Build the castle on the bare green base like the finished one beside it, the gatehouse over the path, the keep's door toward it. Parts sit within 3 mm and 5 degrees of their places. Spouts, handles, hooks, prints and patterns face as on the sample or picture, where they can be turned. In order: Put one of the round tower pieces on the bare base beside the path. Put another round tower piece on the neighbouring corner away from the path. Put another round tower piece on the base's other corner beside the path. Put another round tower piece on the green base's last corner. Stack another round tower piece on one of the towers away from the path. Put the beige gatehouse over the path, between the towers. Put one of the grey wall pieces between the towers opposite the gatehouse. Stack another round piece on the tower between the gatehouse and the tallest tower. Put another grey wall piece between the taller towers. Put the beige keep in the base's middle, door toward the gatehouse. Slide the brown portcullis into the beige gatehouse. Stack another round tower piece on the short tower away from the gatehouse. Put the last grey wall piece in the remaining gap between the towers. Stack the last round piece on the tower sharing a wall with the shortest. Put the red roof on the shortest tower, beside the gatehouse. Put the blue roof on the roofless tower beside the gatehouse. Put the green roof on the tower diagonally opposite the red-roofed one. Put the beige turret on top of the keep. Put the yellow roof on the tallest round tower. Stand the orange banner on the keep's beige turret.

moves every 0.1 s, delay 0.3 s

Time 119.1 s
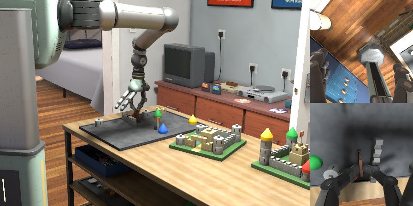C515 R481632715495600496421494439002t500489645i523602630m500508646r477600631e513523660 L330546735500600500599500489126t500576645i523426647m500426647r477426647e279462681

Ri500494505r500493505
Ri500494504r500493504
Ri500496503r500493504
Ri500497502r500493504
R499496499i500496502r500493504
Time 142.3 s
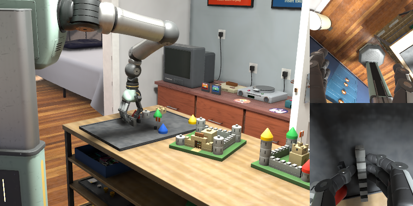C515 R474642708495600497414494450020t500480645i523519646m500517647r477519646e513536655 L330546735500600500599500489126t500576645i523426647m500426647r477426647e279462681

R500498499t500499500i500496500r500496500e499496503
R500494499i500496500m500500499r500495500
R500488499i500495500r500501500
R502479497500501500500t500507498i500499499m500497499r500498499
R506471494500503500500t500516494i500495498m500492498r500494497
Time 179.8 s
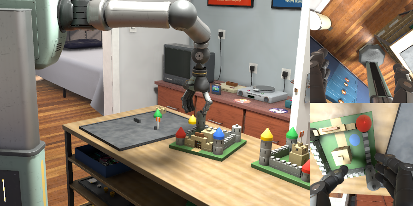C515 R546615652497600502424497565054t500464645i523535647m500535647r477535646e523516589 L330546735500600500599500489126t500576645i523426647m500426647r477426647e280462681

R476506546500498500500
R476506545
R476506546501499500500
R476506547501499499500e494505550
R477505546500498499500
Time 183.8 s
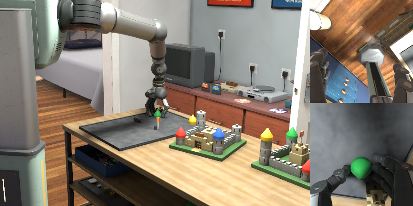C515 R507645737499600501418499558040t500470645i523527647m500528647r477528647e502536671 L330546735500600500599500489126t500576645i523426647m500426647r477426647e279462680

Rt500517495i500498498m500487497r500498498
Rt500527490i500495496m500483495r500495496
Rt500527489i500491496m500482495r500492497
Rt500526489i500490496m500479494r500491497
Rt500524491m500478494r500490497
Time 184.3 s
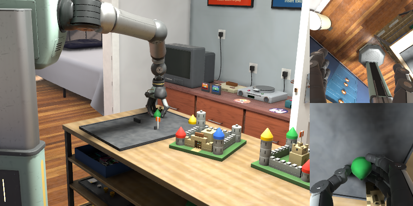C515 R506645736499600501418499558038t500472645i523518646m500528647r477518646e502536671 L330546735500600500599500489126t500576645i523426647m500426647r477426647e279462680

R499498499i500492498
R499493499
R500487499
R503479495
R508473490
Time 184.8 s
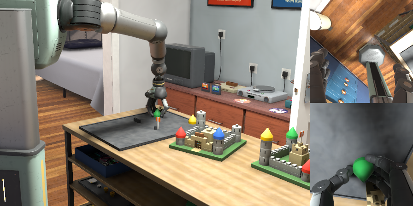C515 R506645736499600501418498558035t500476644i523516645m500529647r477518645e502536671 L330546735500600500599500489126t500576645i523426647m500426647r477426647e279462680

R517472480
R526473470
R532478464
R535482461
R535485461
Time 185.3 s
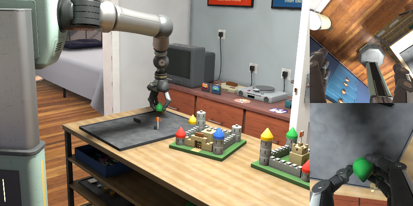C515 R510634732499600501418499558035t500476644i523516645m500529647r477517645e509530664 L330546735500600500599500489126t500576645i523426647m500426647r477426647e279462680

R536486461
R536486461500500499500
R535486461
R535486461
R535486461
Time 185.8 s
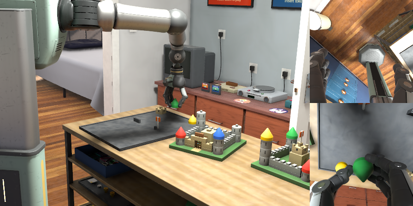C515 R529625711499600501418498558035t500476644i523516645m500529647r477517645e521524643 L330545735500600500599500489126t500576645i523426647m500426647r477426647e279462681

R536486460
R535486461
R535486461
R535486461
R536486460
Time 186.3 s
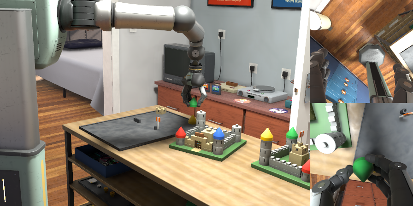C515 R549618690499600502418499558035t500476644i523516645m500529647r477517645e526520624 L330545735500600500599500489126t500576645i523426647m500426647r477426647e279462681

R536487460
R536489460
R536493460500500499500
R533499463
R530505466
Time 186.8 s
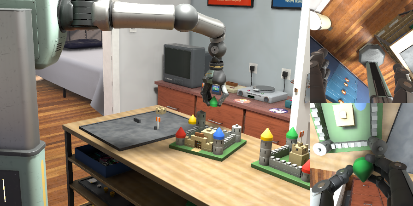C515 R569611669499600502418498557035t500476644i523516645m500529647r477517645e526518612 L330545735500600500599500489126t500576645i523426647m500426647r477426647e279462681

R524513473i500494498m500477493r500489496
R517520481
R508524490
R502524495
R499517498
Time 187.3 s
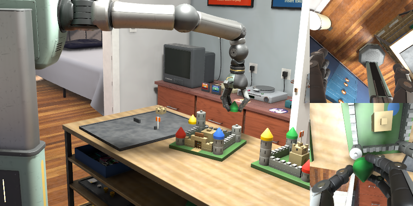C515 R586613650499600502418498558035t500476644i523516646m500529647r477517645e526519611 L330545735500600500599500489126t500576645i523426647m500426647r477426647e279462681

R498509498
R498504499
R498500500501500500500
hold
R499499499
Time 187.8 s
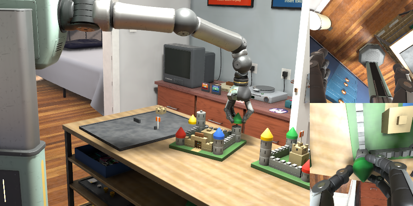C515 R588623647500600502418499558035t500476644i523516646m500529647r477517645e526522615 L330546735500600500599500489126t500576645i523426647m500426647r477426647e279462681

R499499499
hold
R498500499500500498500
R498502499500500496500
R498504499
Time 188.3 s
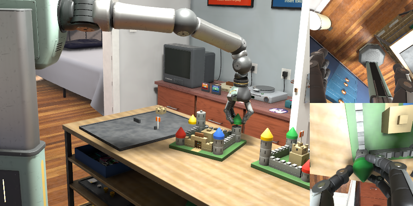C515 R588624647500600503418498558035t500476644i523516646m500529647r477517645e526523615 L330546735500600500599500489126t500576645i523426647m500426647r477426647e279462681

R499504499
R499505500
R499506499
R499506499
R499504499
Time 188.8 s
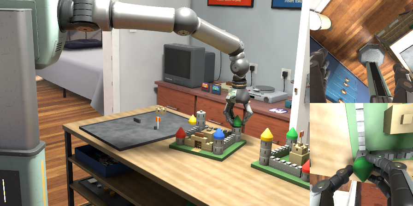C515 R588626647503600502418501558035t500476644i523516646m500529647r477517645e526522613 L330545734500600500599500489126t500576645i523426647m500426647r477426647e279462681

hold
hold
hold
R499501499t500512496i500497499m500488497r500495498
R499500499t500499500i500499500m500499500r500499500
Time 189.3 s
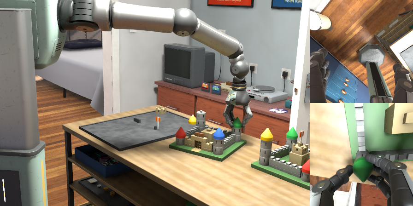C515 R588628647503600503418501558035t500476644i523516645m500529647r477517645e526523614 L330546735500600500599500489126t500576645i523426647m500426647r477426647e280462681

Ri500501500m500501500r500501500
R499499499
Rt500500499i500501500m500501500r500501500
R499497499t500499500i500502500m500501500r500501500
Rt500495500i500506500m500505500r500505500
R499497499t500490500i500515500m500508499r500514500
R499496499t500490500i500519500r500517500
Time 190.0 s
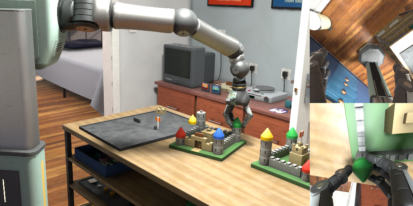C515 R588628647503600502418501558040t500473644i523518646m500531647r477519645e526523614 L330546735500600500599500489126t500576645i523426647m500426647r477426647e280462681

R499496499t500494501i500513501m500503500r500511501
R499492499i500505501
R498487499t500499500m500498500
R496479501i500499500m500497500
R493473506t500499500
